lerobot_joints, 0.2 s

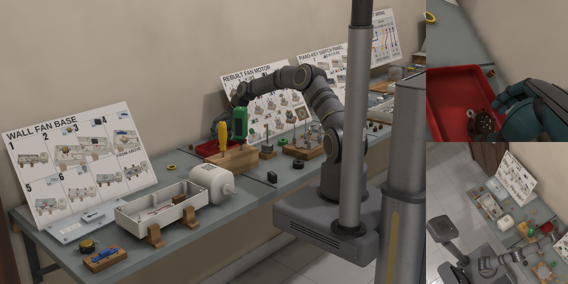R joints 31 53 29 66 0 37 -39, 649 -72 52, -3 1 -100, 93 37 -2, 42, tips 13 11 105, 18 66 105, 4 66 105. Torso joints 458. Base. Camera -618 1102 703, 70 -62 -36, -68 -73 -5
{"j1.pos": 30.7, "j2.pos": 52.8, "j3.pos": 29.0, "j4.pos": 65.7, "j5.pos": 0.0, "j6.pos": 36.7, "j7.pos": -39.3, "grip.pos": 52, "thumb_x.pos": 12.7, "thumb_y.pos": 11.4, "thumb_z.pos": 104.7, "index_x.pos": 18.1, "index_y.pos": 65.8, "index_z.pos": 105.3, "middle_x.pos": 3.5, "middle_y.pos": 66.3, "middle_z.pos": 105.3, "t1.pos": 457.9, "forward.pos": 0.0, "left.pos": 0.0, "turn_left.pos": 0.0}

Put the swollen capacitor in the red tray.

{"j1.pos": 29.7, "j2.pos": 43.5, "j3.pos": 28.8, "j4.pos": 69.0, "j5.pos": 0.8, "j6.pos": 40.8, "j7.pos": -34.0, "grip.pos": 44, "thumb_x.pos": 12.7, "thumb_y.pos": 15.4, "thumb_z.pos": 104.7, "index_x.pos": 18.1, "index_y.pos": 61.7, "index_z.pos": 105.3, "middle_x.pos": 3.5, "middle_y.pos": 61.3, "middle_z.pos": 105.3, "t1.pos": 457.9, "forward.pos": 0.0, "left.pos": -0.1, "turn_left.pos": 0.0}
